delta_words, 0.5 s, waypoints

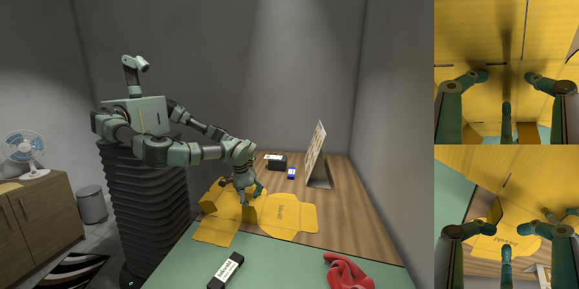R 98 466 744, 18 98 13, 35 -18 92, 38, tips 0 -27 133, 24 13 132, -23 13 133. L 108 540 906, -8 98 -18, 99 10 10, 70, tips 0 43 145, 38 -22 145, -37 -21 145. Base. Camera 561, -2 28 96, 100 7 0

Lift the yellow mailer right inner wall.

R left 107 up 4 near 74 tipaway 1 tipleft 4 open 1t500500500i500500500m500500500 L left 2 down 19 away 4 tipnear 1 open 11t500502501i516504503m499500500 B500500500
